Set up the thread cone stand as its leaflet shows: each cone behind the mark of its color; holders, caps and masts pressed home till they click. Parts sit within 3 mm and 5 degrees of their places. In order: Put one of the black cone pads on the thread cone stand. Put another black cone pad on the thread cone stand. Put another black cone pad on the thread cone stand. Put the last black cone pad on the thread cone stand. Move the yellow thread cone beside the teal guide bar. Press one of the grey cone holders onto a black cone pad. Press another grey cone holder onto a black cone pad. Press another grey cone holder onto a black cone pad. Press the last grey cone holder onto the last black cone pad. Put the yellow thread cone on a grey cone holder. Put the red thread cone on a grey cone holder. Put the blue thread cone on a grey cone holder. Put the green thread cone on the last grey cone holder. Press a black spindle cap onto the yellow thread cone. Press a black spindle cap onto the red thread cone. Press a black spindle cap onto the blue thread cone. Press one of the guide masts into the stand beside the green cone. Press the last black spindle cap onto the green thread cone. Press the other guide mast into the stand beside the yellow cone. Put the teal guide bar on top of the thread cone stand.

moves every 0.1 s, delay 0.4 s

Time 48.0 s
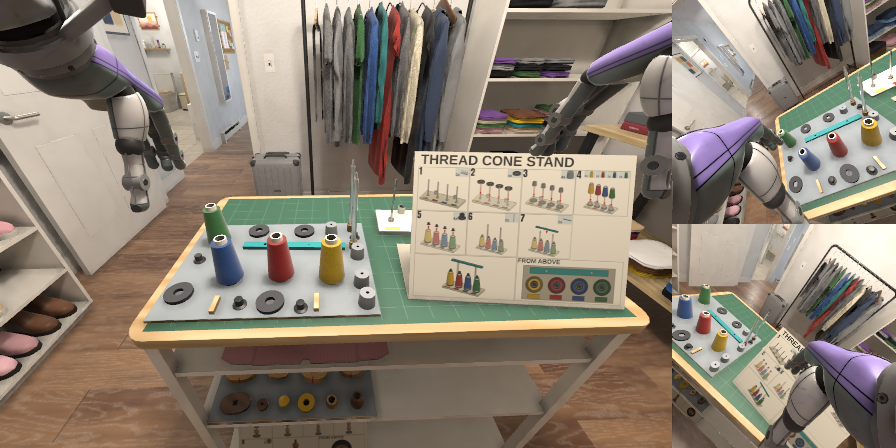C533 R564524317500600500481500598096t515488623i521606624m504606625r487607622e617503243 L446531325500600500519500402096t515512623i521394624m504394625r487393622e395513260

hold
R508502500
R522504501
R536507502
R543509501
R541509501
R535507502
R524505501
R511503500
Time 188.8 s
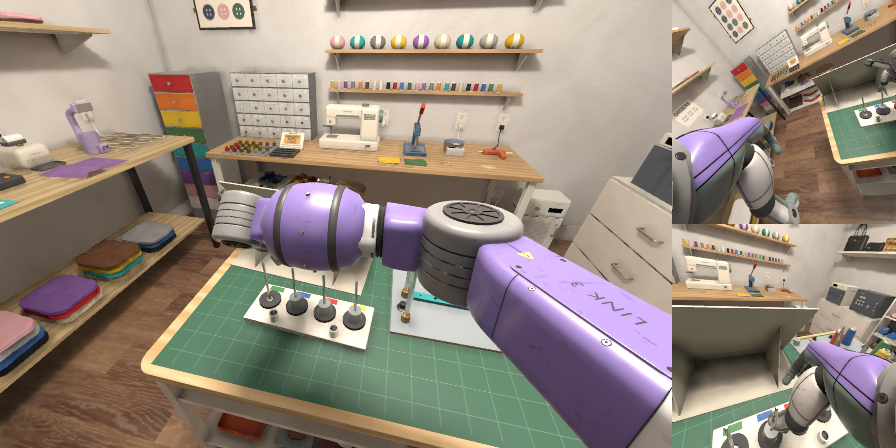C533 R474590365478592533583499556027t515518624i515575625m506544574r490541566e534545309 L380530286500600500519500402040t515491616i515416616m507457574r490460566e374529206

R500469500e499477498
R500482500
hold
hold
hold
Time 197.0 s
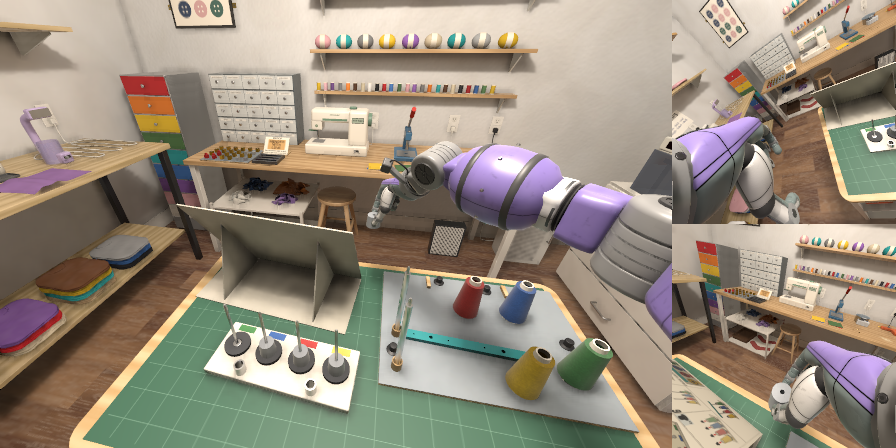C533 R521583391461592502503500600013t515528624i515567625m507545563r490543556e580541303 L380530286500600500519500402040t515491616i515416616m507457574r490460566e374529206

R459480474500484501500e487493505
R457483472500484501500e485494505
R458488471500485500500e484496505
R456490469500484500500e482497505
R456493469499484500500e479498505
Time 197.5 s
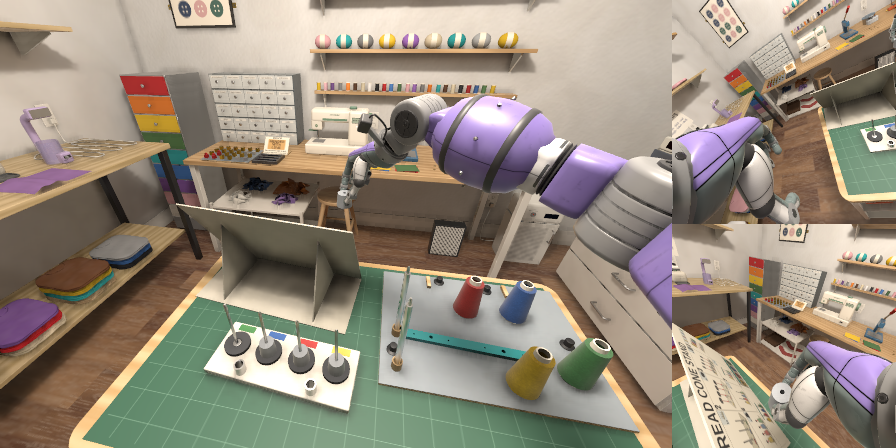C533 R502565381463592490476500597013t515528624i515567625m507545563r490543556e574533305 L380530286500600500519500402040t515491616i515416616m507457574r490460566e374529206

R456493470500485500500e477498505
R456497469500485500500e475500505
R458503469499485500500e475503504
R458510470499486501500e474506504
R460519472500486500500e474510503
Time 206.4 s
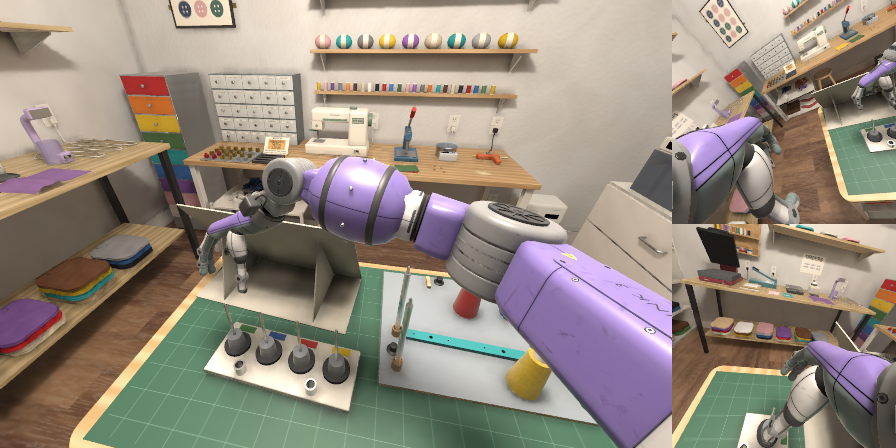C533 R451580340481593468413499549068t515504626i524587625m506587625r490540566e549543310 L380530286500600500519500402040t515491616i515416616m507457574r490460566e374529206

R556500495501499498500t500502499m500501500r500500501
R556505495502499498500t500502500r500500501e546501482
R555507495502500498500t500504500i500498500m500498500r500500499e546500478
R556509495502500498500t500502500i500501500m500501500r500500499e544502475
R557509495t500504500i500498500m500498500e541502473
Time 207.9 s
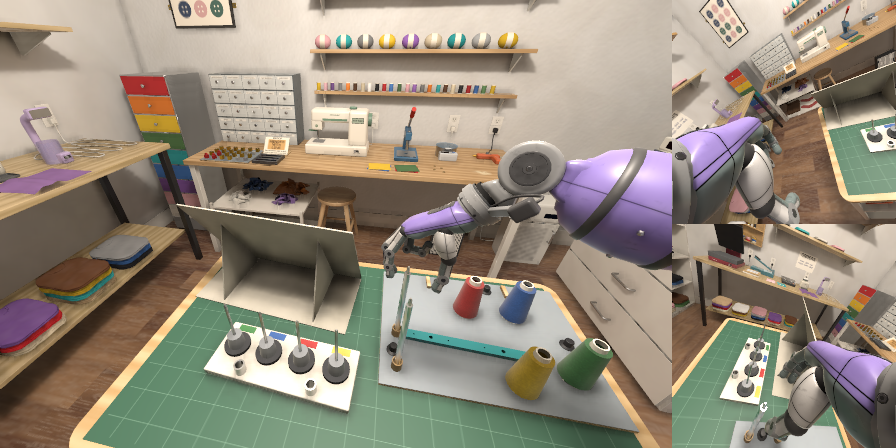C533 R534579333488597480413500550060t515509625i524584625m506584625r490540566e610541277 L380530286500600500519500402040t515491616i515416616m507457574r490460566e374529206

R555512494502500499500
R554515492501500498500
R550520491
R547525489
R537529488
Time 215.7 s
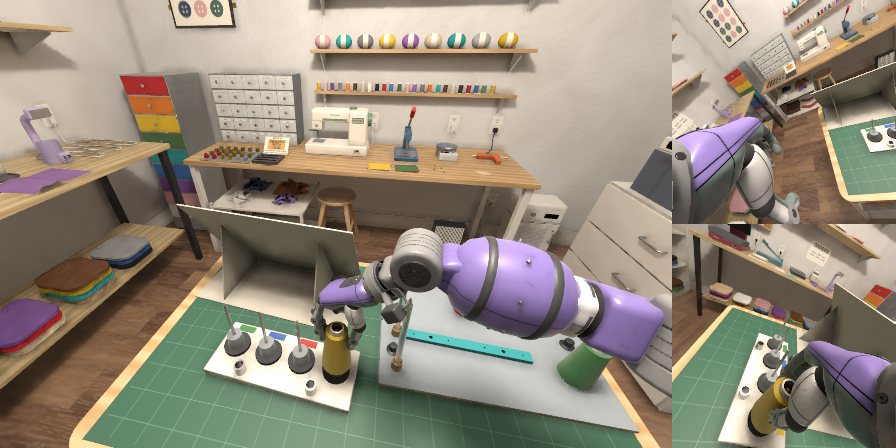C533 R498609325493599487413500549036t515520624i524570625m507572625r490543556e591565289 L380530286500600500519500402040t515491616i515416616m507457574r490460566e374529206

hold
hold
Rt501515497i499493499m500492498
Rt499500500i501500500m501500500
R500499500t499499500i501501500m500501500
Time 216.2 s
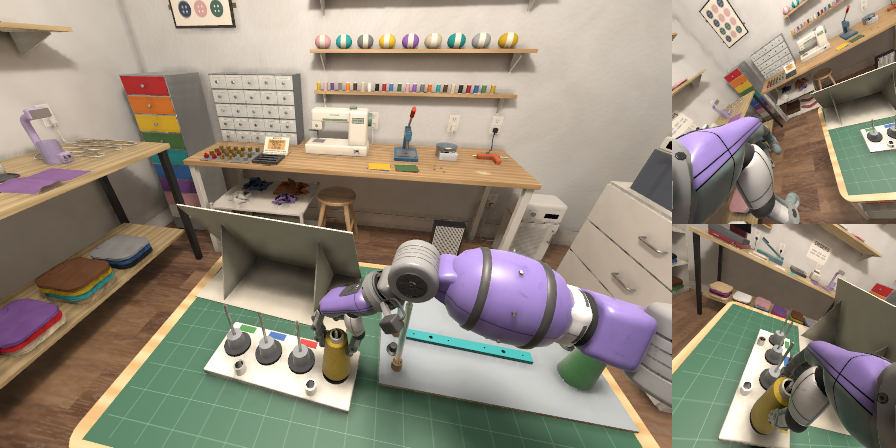C533 R499613325493599487413500549036t515520624i524570625m507572625r490543556e591566289 L380530286500600500519500402040t515491616i515416616m507457574r490460566e374529206

Rt499499500i500501500m500502500
Rt500499500i500502500m500502500
R500500500t500498500i500503500m500502500
Rt500493500i500508500m500507500r500499504
Ri500509500m500507500r500499505
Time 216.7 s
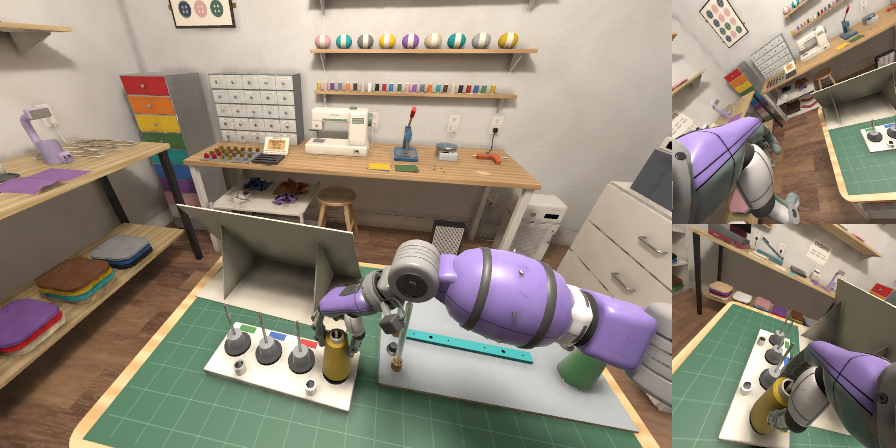C533 R499613325493599487413500549040t515518625i524572626m507573626r490543556e591566289 L380530286500600500519500402040t515491616i515416616m507457574r490460566e374529206

Rr500499505
Rt500499500m499502500r500499505
R500498500t500499500i499501500m499502500r500499505
R500486500500501500500t500498500i499502500m500503500r500499504
R501471501500502500500
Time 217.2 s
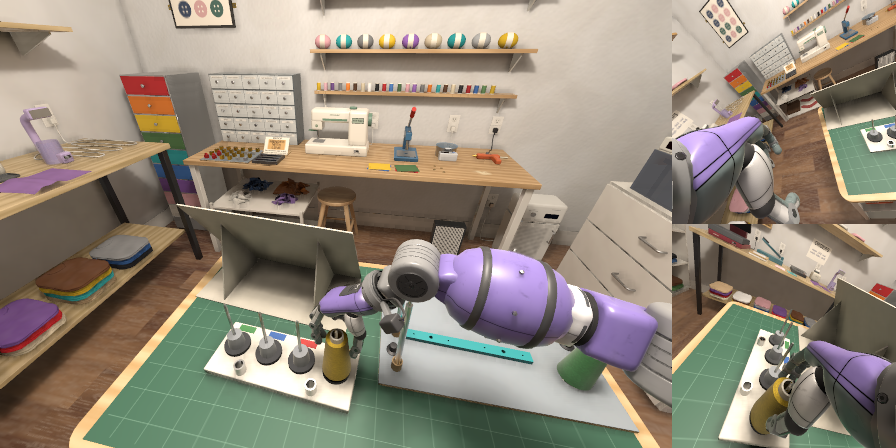C533 R499613325493599487413500549055t515512625i524581626m507581626r490542560e591566289 L380530286500600500519500402040t515491616i515416616m507457574r490460566e374529206

R504458502500503500500t500499500e505480506
R508451504500504500500e507476505
R514451507499504500500e509477502
R520453510499505500500e510476500
R528458514499505500500e514479495
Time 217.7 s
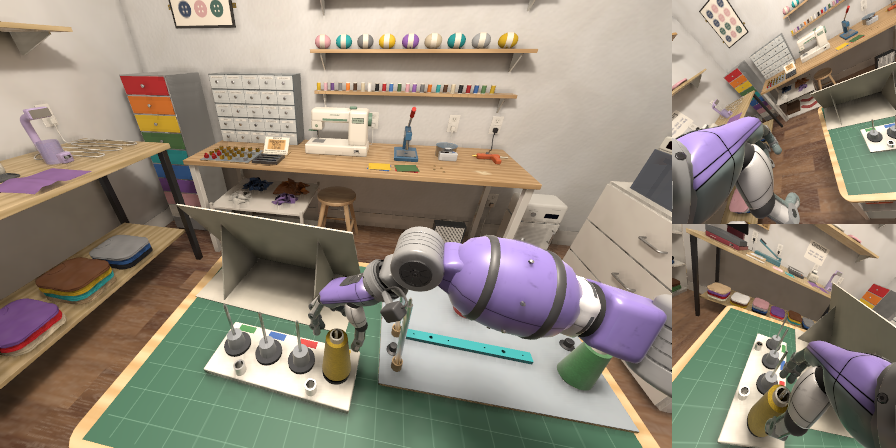C533 R499602326492599487414500552060t515509625i523584626m507585626r490540566e592562290 L380530286500600500519500402040t515491616i515416616m507457574r490460566e374529206

R534466517499505500500
R540476521500506500500
R544485523500506500500
R548493524500506500500
R548501524499506500500
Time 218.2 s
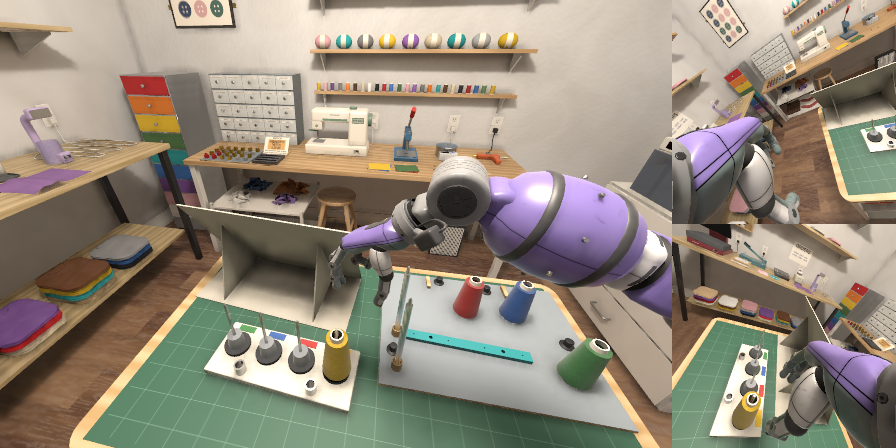C533 R510581331491599487419500558060t515509625i523584626m507585626r490540566e597552290 L380530286500600500519500402040t515491616i515416616m507457574r490460566e374529206

R549506525499506500500
R548509525500506500500
R547511524500506500500
R548511524500505500500e507498491
R547512523500505500500e504497496
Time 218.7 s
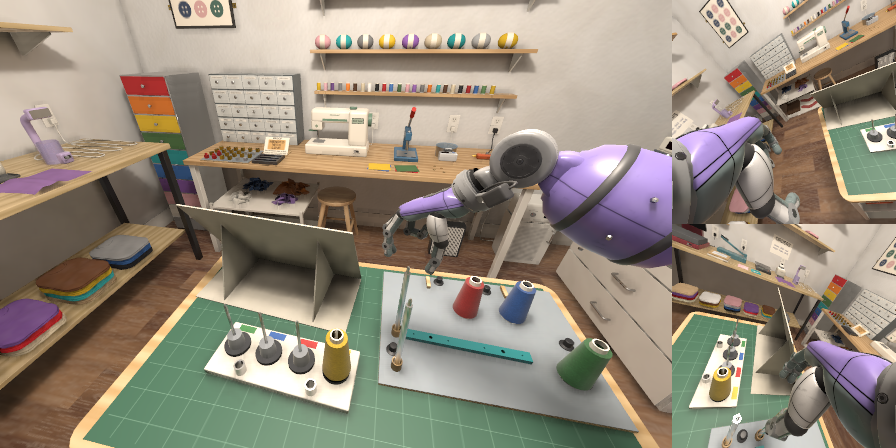C533 R533576343489599487426501567060t515509625i523584626m507585626r490540566e605547282 L380530286500600500519500402040t515491616i515416616m507457574r490460566e374529206

R546513523500505500500
R547515523500504500500
R546519523501503499500
R541523520
R535527516
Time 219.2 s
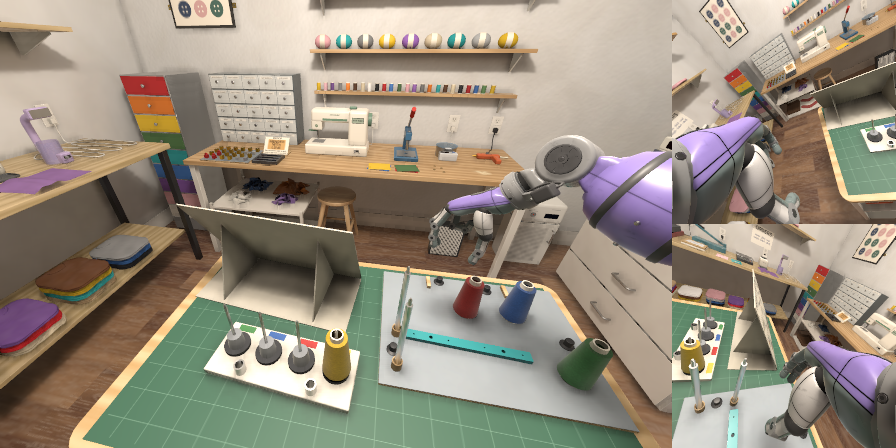C533 R559581356487598488432500574060t515509625i523584626m507585626r490540566e609546278 L380530286500600500519500402040t515491616i515416616m507457574r490460566e374529206

R525530510500500500500
R515530505
R506527500
R499520498
R498512497
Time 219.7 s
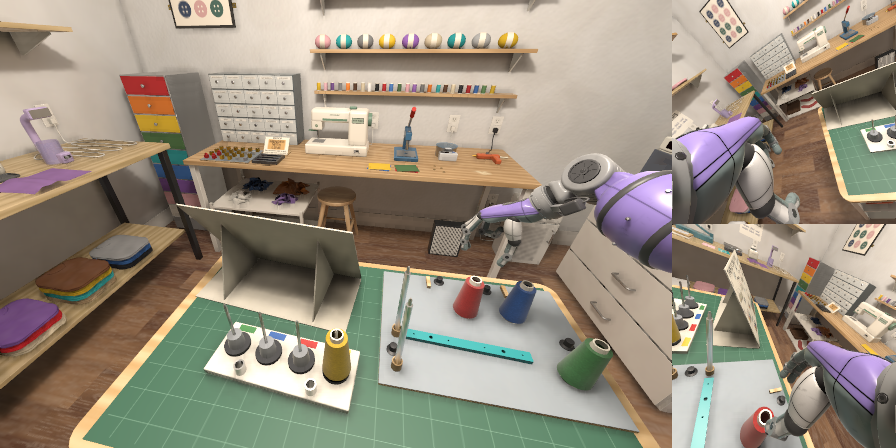C533 R581595366486598489435500576060t515509625i523584626m507585626r490540566e605551282 L380530286500600500519500402040t515491616i515416616m507457574r490460566e374529206

hold
R500500500
hold
hold
hold
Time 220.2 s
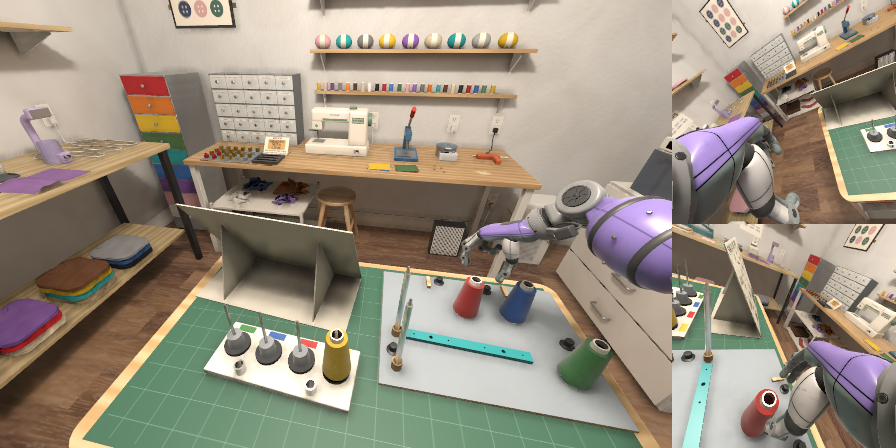C533 R583604366487598489435500576060t515509625i523584626m507585626r490540566e604554282 L380530286500600500519500402040t515491616i515416616m507457574r490460566e374529206

R496509497
R493518495
R494524495
R496524497t500502500i500498500m500497500e499506499
R498522499t500508500i500492500m500491500
R500517500t500512500i500489500m500488500
R500509500t500511500i500488500m500487500
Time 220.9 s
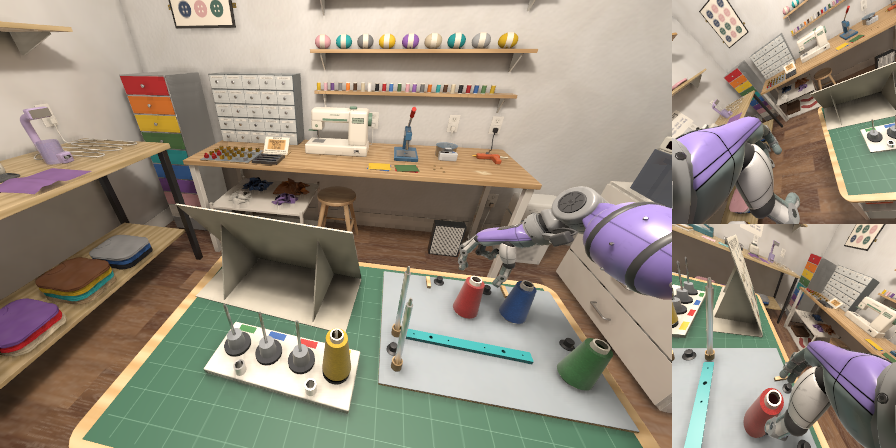C533 R581608365487598489435500576060t515509625i523584626m507585626r490540566e605556281 L380530286500600500519500402040t515491616i515416616m507457574r490460566e374529206

R500503500t500510500i500487500m500487500
Rt500500499i500496499m500499499
Rt501512497i500497498m499496497r500500499
Rt502524494i499493498m499492496r500500497
Rt503530492i498488497m499487495
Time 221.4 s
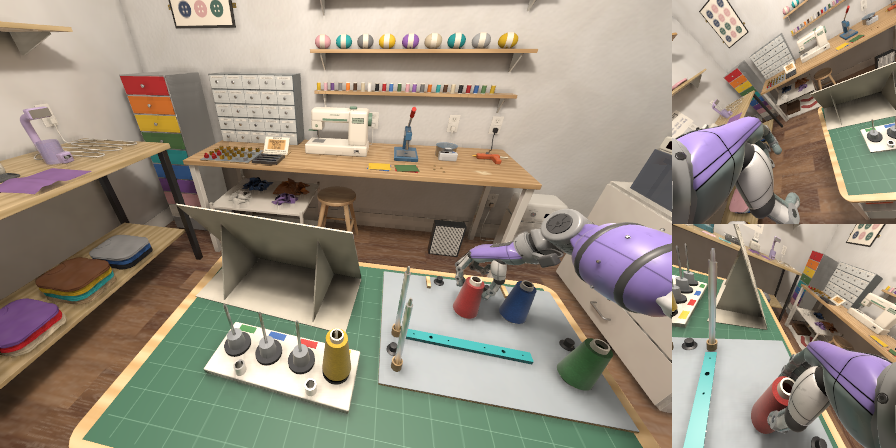C533 R580617364486598489435500576039t515518625i524573626m507573626r490540566e603559281 L380530286500600500519500402040t515491616i515416616m507457574r490460566e374529206

R500500500t502527493r500500497
Rt502528492i498485496m500484495r500500497
R500498500m500485495
R500489500r500500497
R499476500
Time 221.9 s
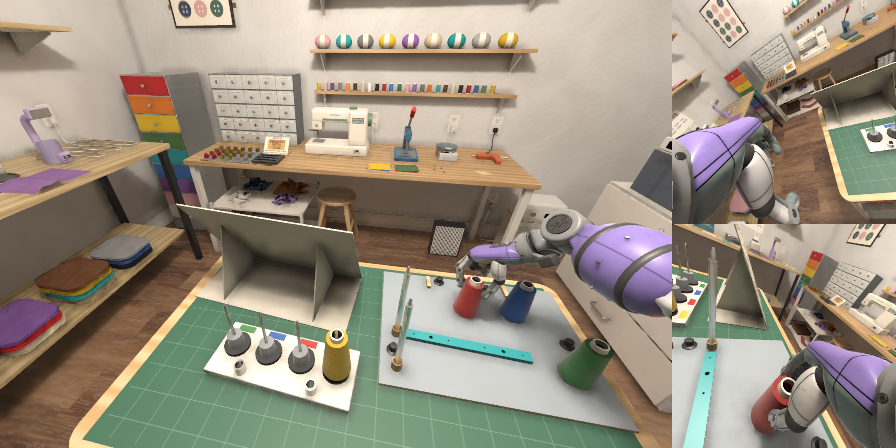C533 R580617364487598489435500576037t516521624i524572625m506572625r490540563e603559281 L380530286500600500519500402040t515491616i515416616m507457574r490460566e374529206

R498463499r500501497
R496454499
R491447498
R486447496r500501499
R480448494e505481499
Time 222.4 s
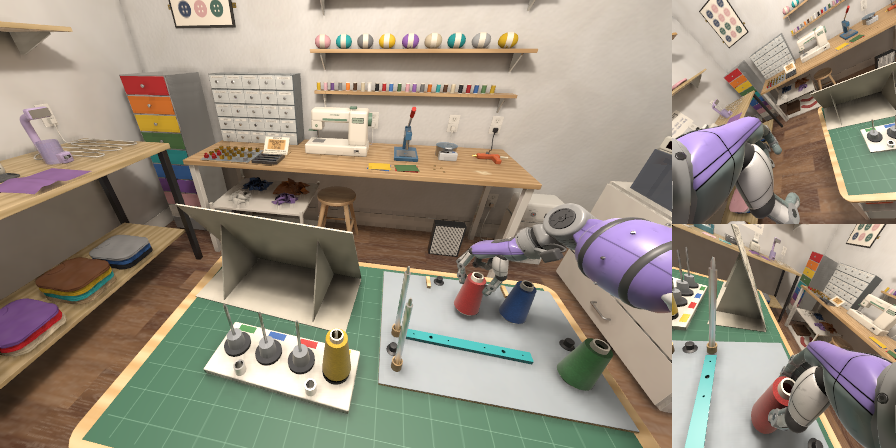C533 R580611364487598489435500576036t515520624i523571625m506572625r490541559e605555280 L380530286500600500519500402040t515491616i515416616m507457574r490460566e374529206

R475450492
R468455490
R463460489
R457466488
R454472486
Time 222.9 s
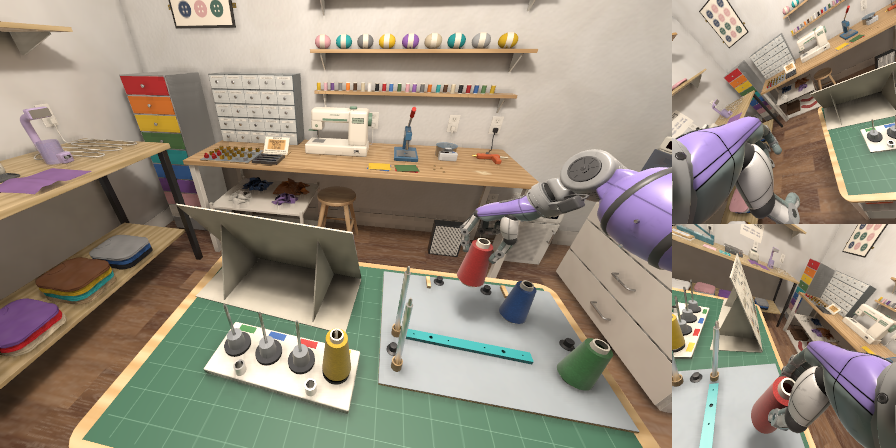C533 R573583362487599489435500576036t515520624i523571625m506572625r490542556e608546279 L380530286500600500519500402040t515491616i515416616m507457574r490460566e374529206

R450478485
R448482484e489496513
R447486484e487496515
R446488484e484496517
R446491484t501528492r499501499
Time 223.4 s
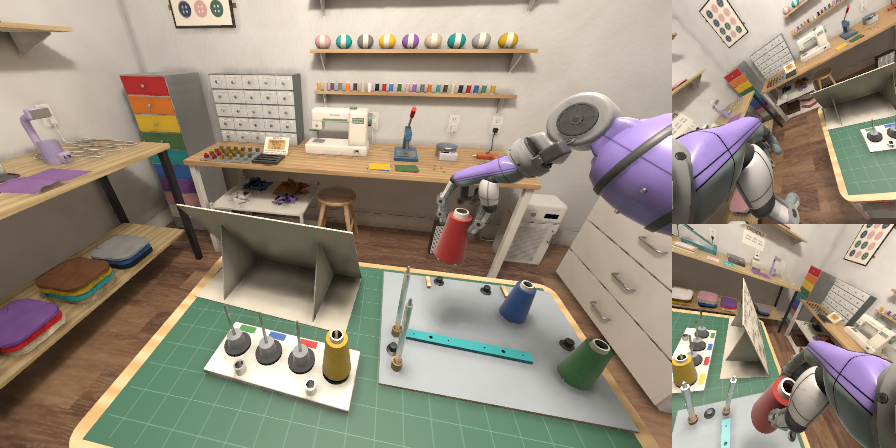C533 R551565355487599489435500576036t515520624i523571625m506572625r490542556e606543283 L380530286500600500519500402040t515491616i515416616m507457574r490460566e374529206

R446491483
R447495483
R445498482
R447505482
R449511482e472502517
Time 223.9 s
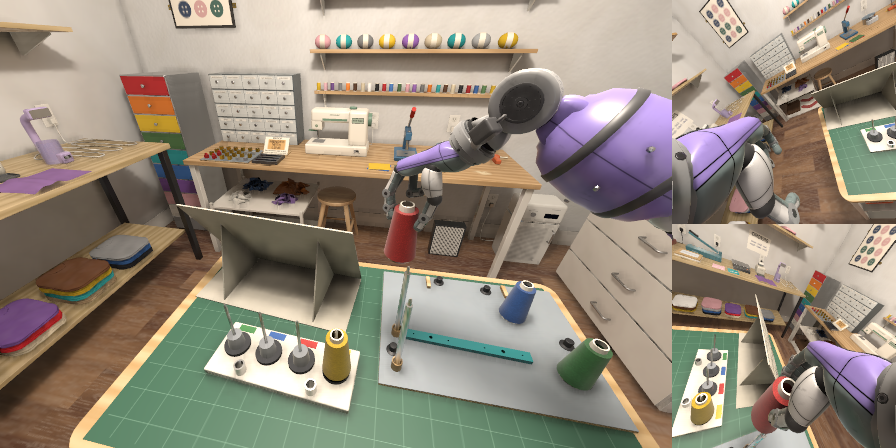C533 R523559347487599489435500576036t515520624i523571625m506572625r490543556e597542292 L380530286500600500519500402040t515491616i515416616m507457574r490460566e374529206

R452521481
R459528483
R466535484
R476536488
R486531491
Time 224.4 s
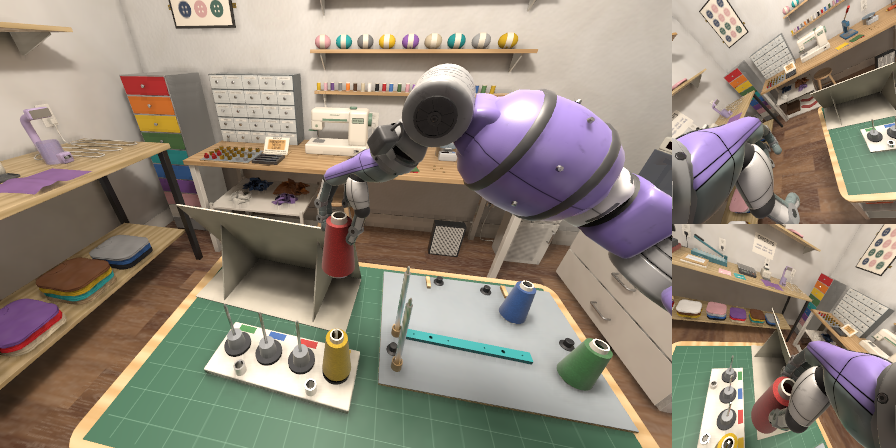C533 R495561338487599489435500576036t515520624i523571625m506572625r489543555e581543302 L380530286500600500519500402040t515491616i515416616m507457574r490460566e374529206

R493522494
R497512497
hold
hold
hold
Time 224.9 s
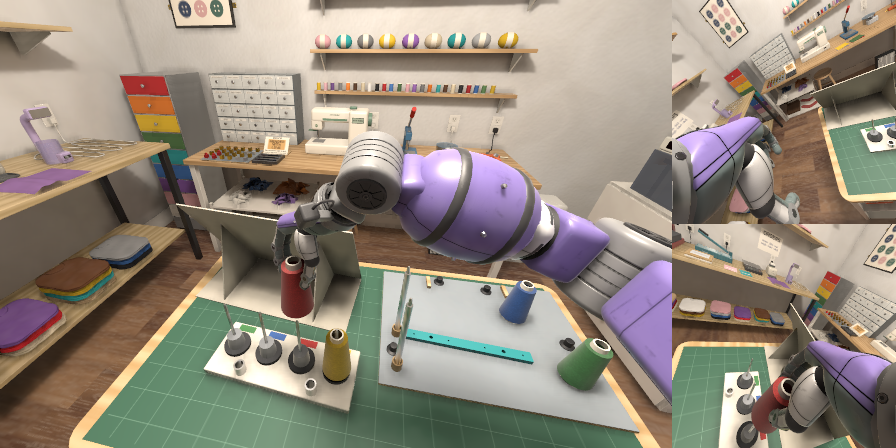C533 R481577331487598489435500576036t515520624i523571625m506572625r489543555e575552303 L380530286500600500519500402040t515491616i515416616m507457574r490460566e374529206

hold
R501509500
R501520500499500499500
R500530500
R500535501e502514495
R500538500e503515494
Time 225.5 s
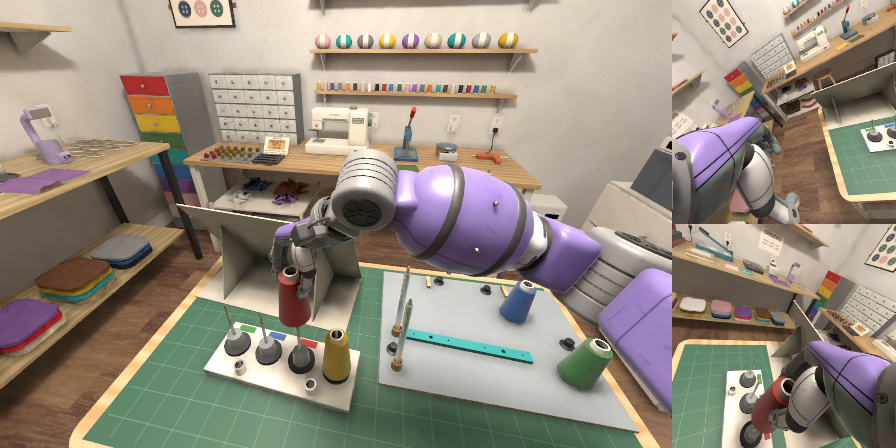C533 R480580330487598489435500576036t515520624i523571625m506572625r489543555e575552303 L380530286500600500519500402040t515491616i515416616m507457574r490460566e374529206

R501535500e502515493
R500530499e501514494
R500523500
R500516500
R500511500
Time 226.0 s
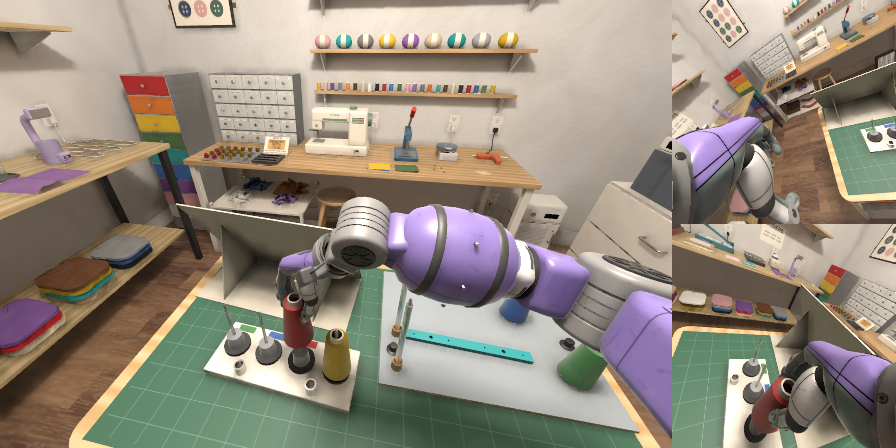C533 R481599330488598488435501576036t515520624i523571625m506572625r489543555e576561300 L380530286500600500519500402040t515491616i515416616m507457574r490460566e374529206

R500510500
R500510500
R500510500
R500510500
R500510500
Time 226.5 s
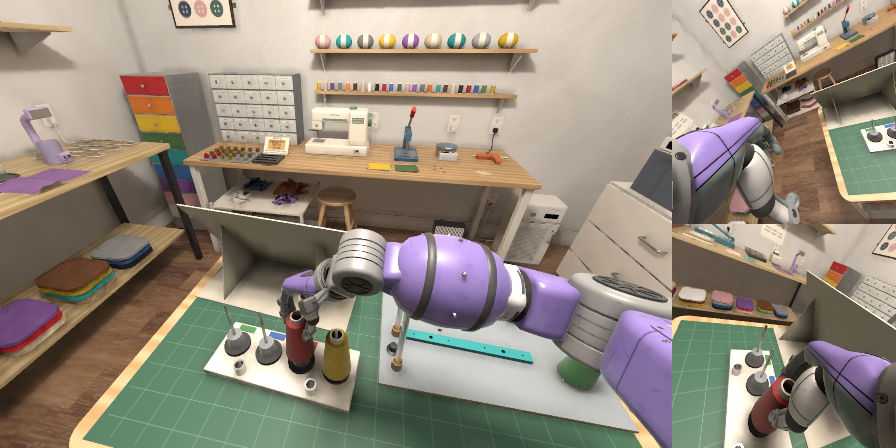C533 R481607330487598488435501576036t515520624i523571625m506572625r489543555e576564299 L380530286500600500519500402040t515491616i515416616m507457574r490460566e374529206

R500508500
R500505500
hold
hold
Rt501515497i499493499m500492498
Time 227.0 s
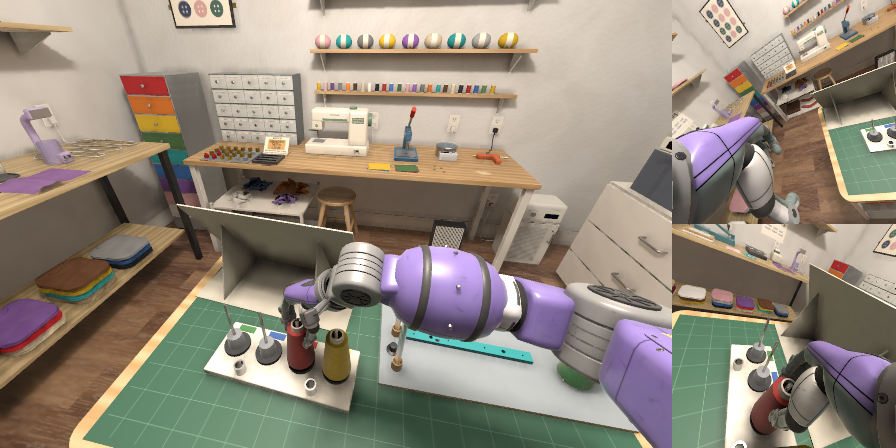C533 R481613330487598488435501576036t515520624i523571625m506572625r489543555e576567297 L380530286500600500519500402040t515491616i515416616m507457574r490460566e374529206

R500500500t501500500i500499500m500499500
Rt500499500i500501500m500501500
Rt500499500i500502500m500502500
Rt500499500i500502500m500502500
Rt500498500i500503500m500503500
Rt500492500i500508500m500508500r500498504
Rt500494500r501497506
Ri500505500r501498507
Ri500502500r500499506
R501497500t500499500i500502500m500502500r500500504
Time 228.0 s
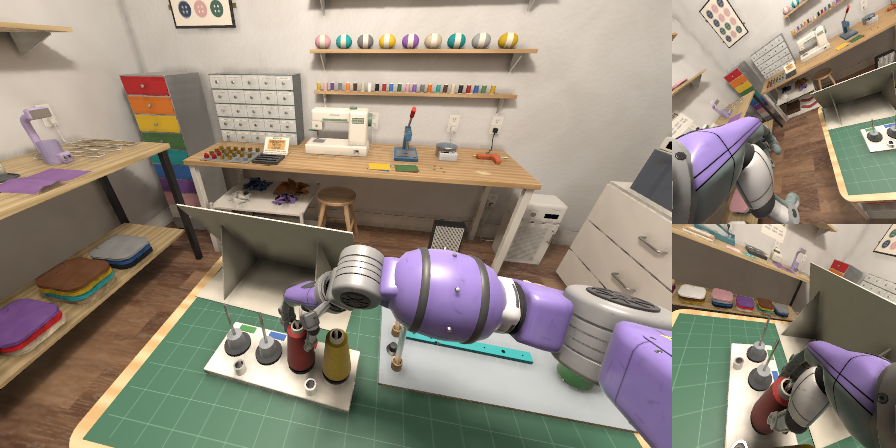C533 R481613330487598488435501576043t515517624i524574625m506575625r489543555e576568297 L380530286500600500519500402040t515491616i515416616m507457574r490460566e374529206

R502484500500501500500t500498500i500503500m500502500
R504470501m500502500r500500501
R510458503500502500500r500500501e509478505
R518453505500503500500e515472504
R529456507500503500500e522475498
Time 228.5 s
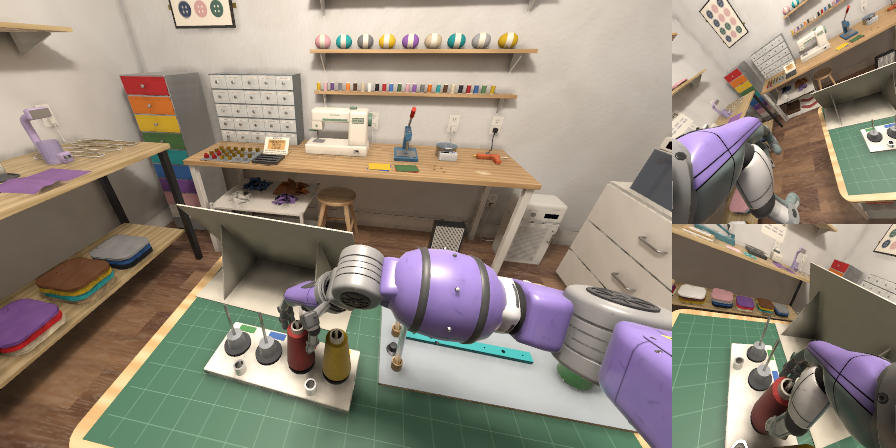C533 R481612330487598488435501576057t515510624i524582625m506583625r490540565e576567298 L380530286500600500519500402040t515491616i515416616m507457574r490460566e374529206

R538461509500503500500e528478492
R546469511500504500500
R550477512500504500500
R553484513500504500500
R554489514499504500500
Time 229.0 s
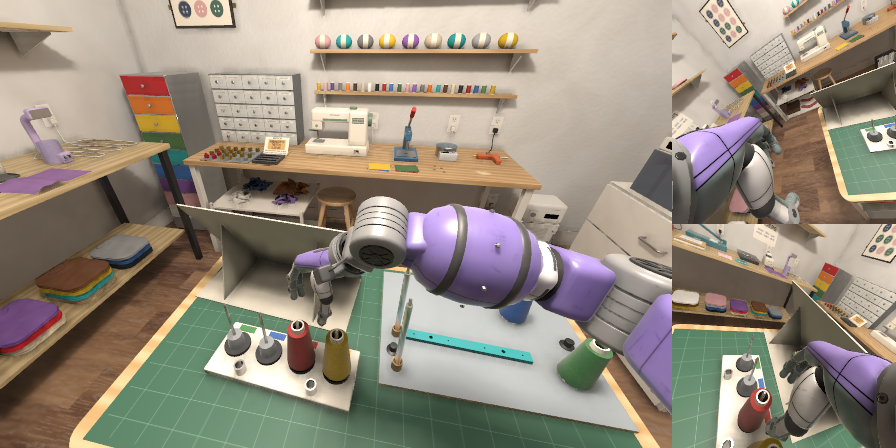C533 R491590333487598489439500579060t515509624i524584625m506584625r490540566e586555297 L380530286500600500519500402040t515491616i515416616m507457574r490460566e374529206

R555494514499505499500
R554497514500505499500
R555498513500504500500e525489472
R555498514500504500500e522486474
R555498514500505500500
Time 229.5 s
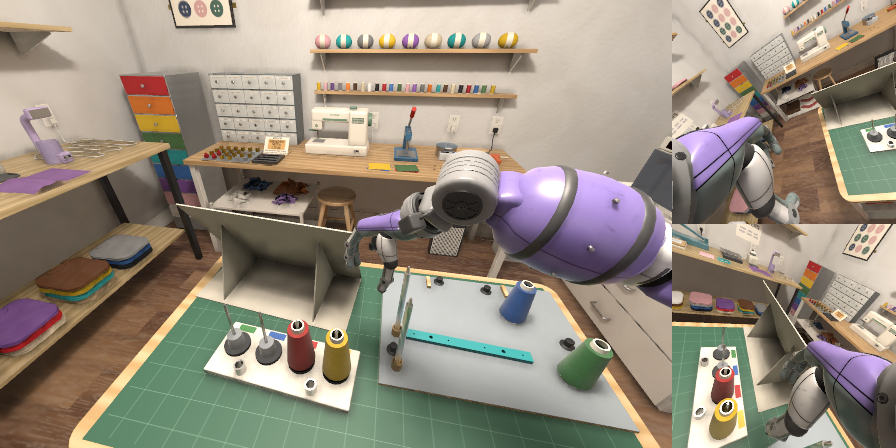C533 R518580340485598490445500584060t515509624i524584625m506584625r490540566e603548285 L380530286500600500519500402040t515491616i515416616m507457574r490460566e374529206

R556498514500505500500
R555498513500504500500
R555498514500504500500
R555498514500505499500
R555498514500505499500
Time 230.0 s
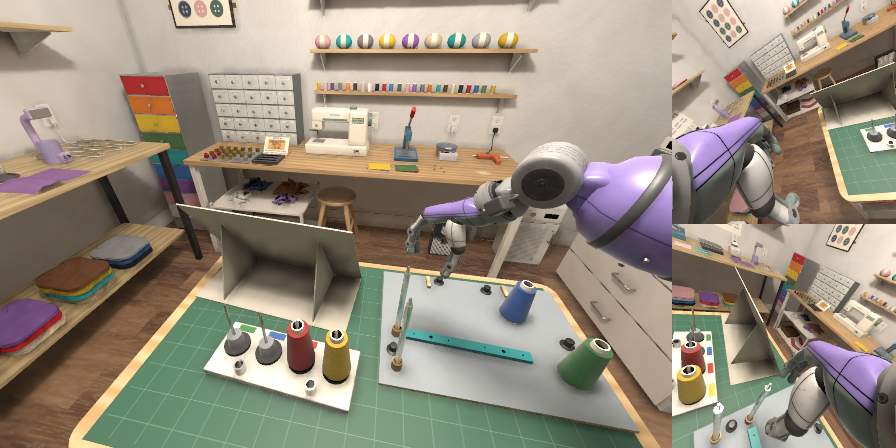C533 R544579346485598491452500587060t515509624i524584625m506584625r490540566e613543274 L380530286500600500519500402040t515491616i515416616m507457574r490460566e374529206

R555498513500504500500
R554499513500503500500
R556502513500504499500
R554506513500504499500
R550512512
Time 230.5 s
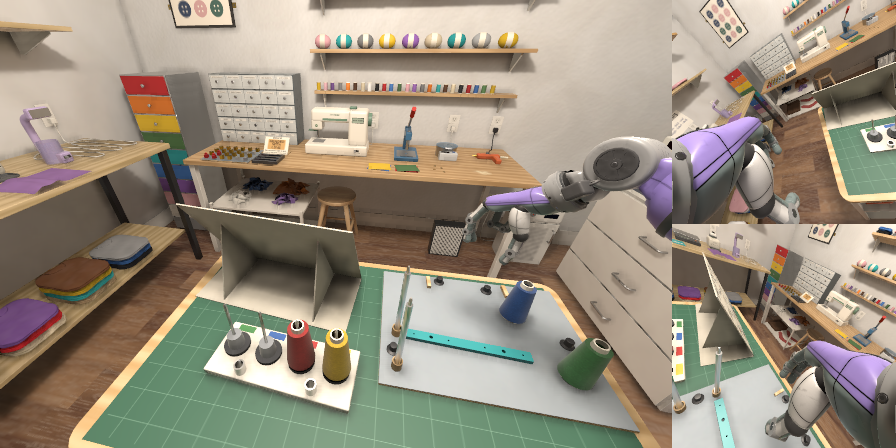C533 R574578353484598493459500591060t515509624i524584625m506584625r490540566e617540266 L380530286500600500519500402040t515491616i515416616m507457574r490460566e374529206

R546519511501502500500
R535526508e493506511
R523532504e495506508
R510537501500500499500
R501539498
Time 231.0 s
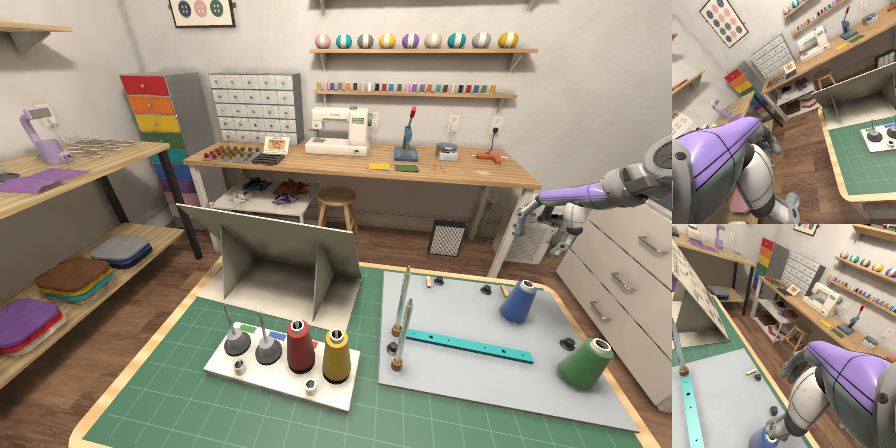C533 R605581360483598493464500593060t515509624i524584625m506584625r490540566e615542270 L380530286500600500519500402040t515491616i515416616m507457574r490460566e374529206

R495532497
R494523497
R495513498
hold
hold
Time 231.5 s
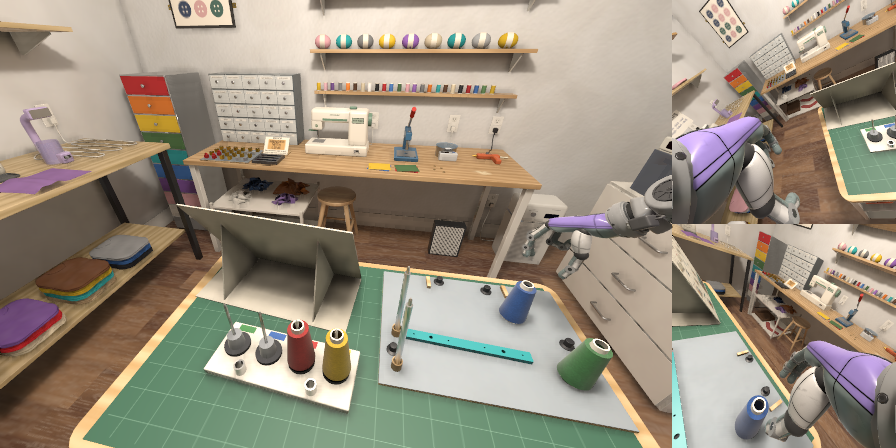C533 R613597362483598494465500594060t515509624i524584625m506584625r490540566e613546272 L380530286500600500519500402040t515491616i515416616m507457574r490460566e374529206

hold
hold
R496509499
R493518497
R493524497
R495525498t500503500i500497500m500497500
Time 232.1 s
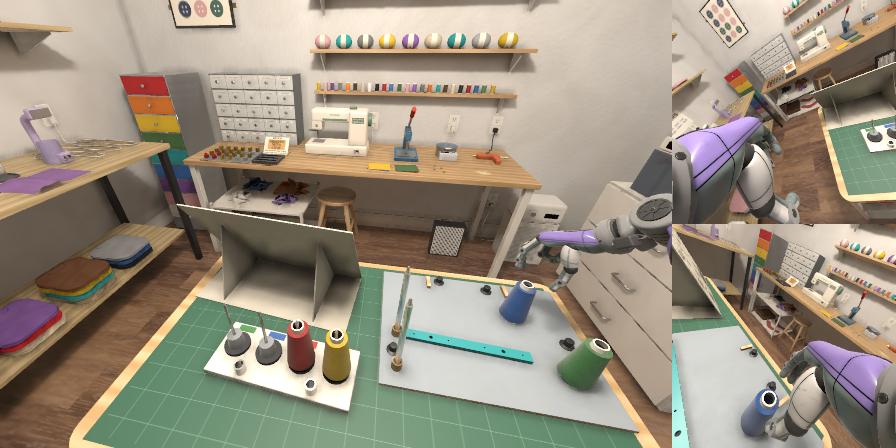C533 R611604361484598494465500594060t515509624i524584625m506584625r490540566e613548271 L380530286500600500519500402040t515491616i515416616m507457574r490460566e374529206

R497522499t500509500i500492500m500491500
R499516500t500512500i500488500m500488500
R500509500t500511500i500488500m500488500
Rt500510500i500488500m500488500
Rt500499500i500499500m500499500
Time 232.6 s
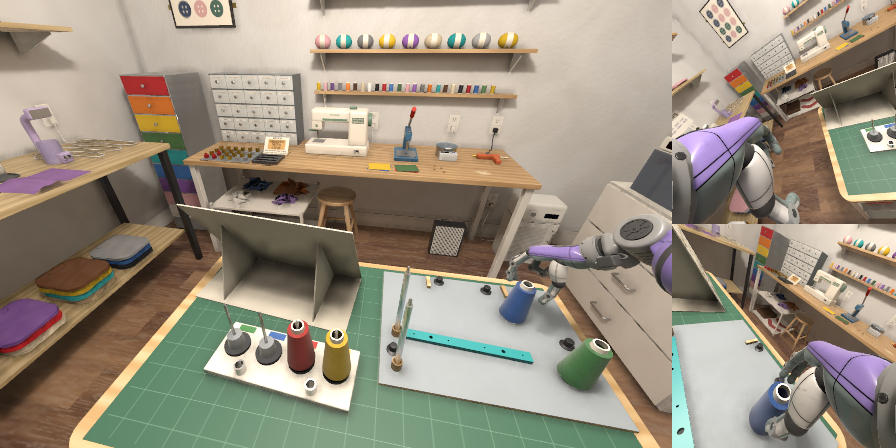C533 R608615360484598494465500594053t515512624i524581625m506580625r490540566e613552271 L380530286500600500519500402040t515491616i515416616m507457574r490460566e374529206

Rt501511498i499497499m500496498r500500499
Rt502523494i499492497m499491496r500500497
R500502500t503529492i498487497m499487495
R500501500i498487497r500500497
Rt502529492i498484497m500484495r500500497
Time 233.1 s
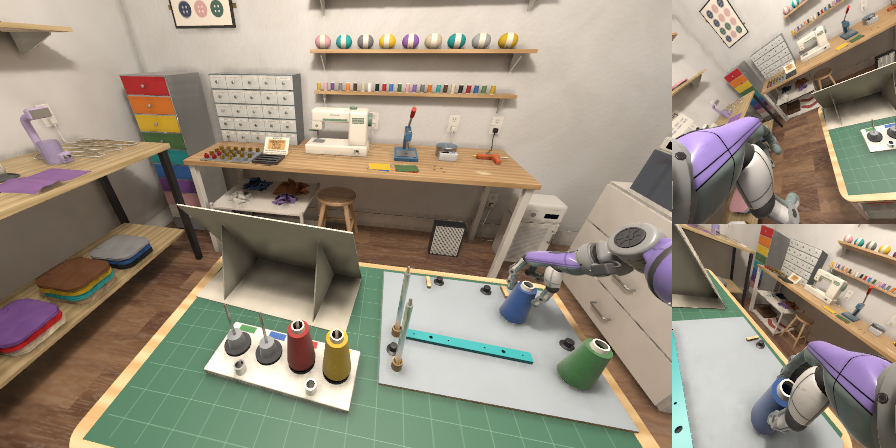C533 R608617360484598494465500594039t515518625i524572626m507572626r490540566e612553271 L380530286500600500519500402040t515491616i515416616m507457574r490460566e374529206

R500499500i499484496
R500490500r500500497
R500477500
R498462500t502530491i498486496r500501497
R495454499
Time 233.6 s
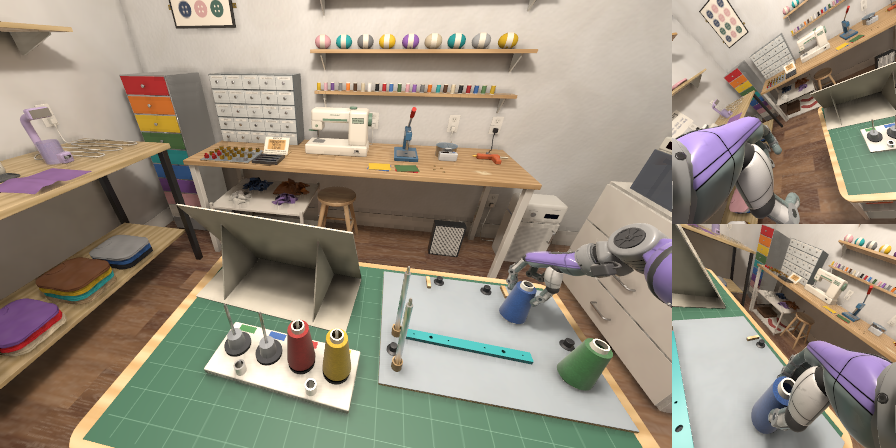C533 R608617360484598494465500594036t515520625i524571626m506572625r490540561e612553271 L380530286500600500519500402040t515491616i515416616m507457574r490460566e374529206

R491448499
R486448498r500501498
R480449496
R473450495e504484495
R467457494
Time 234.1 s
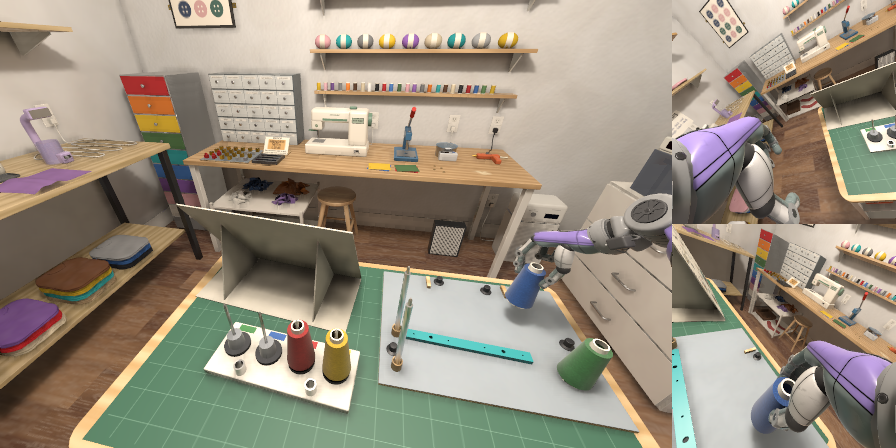C533 R606598360484599494465500594036t514520624i524571625m507572626r490541557e615546268 L380530286500600500519500402040t515491616i515416616m507457574r490460566e374529206

R460462494
R455469492
R451474492
R448481491
R446486491t504530491r500501500
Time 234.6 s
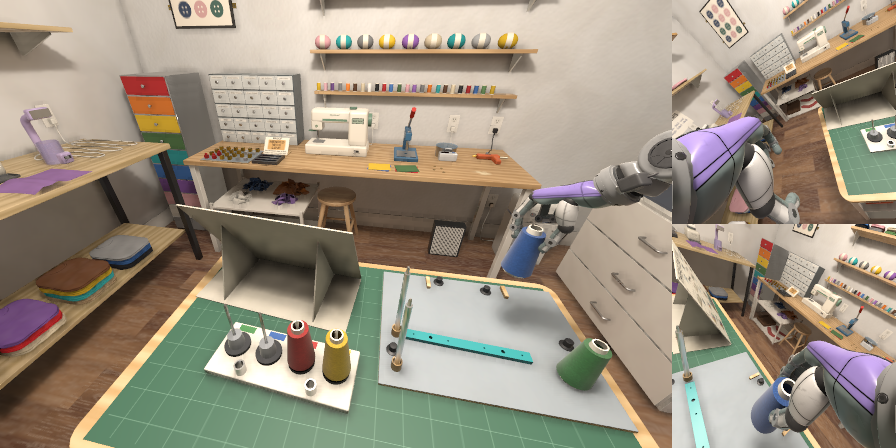C533 R593575357484599494465500594036t514520624i524571625m507572626r490542556e617540266 L380530286500600500519500402040t515491616i515416616m507457574r490460566e374529206

R446490491
R445492491e489501519
R445492490e487500521
R444493490e483501525
R445493491
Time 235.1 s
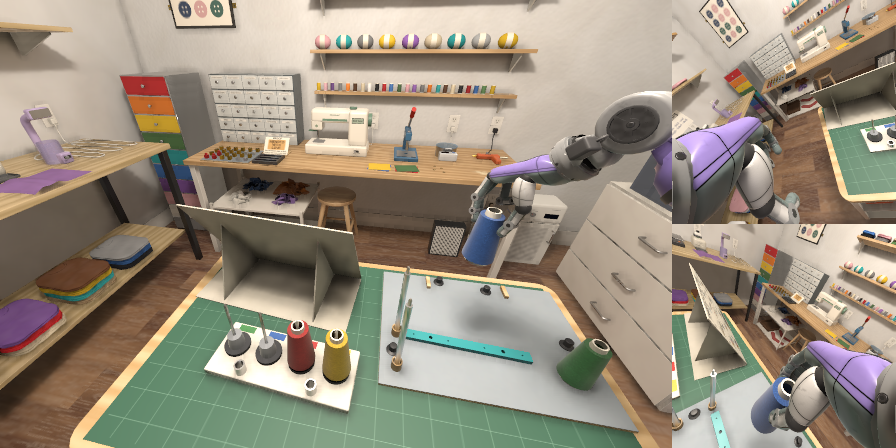C533 R563564352484599494465500594036t515520625i524571625m507572626r490543556e614540271 L380530286500600500519500402040t515491616i515416616m507457574r490460566e374529206

R445493490
R445493490
R445493490
R445493491
R446493491e463494528
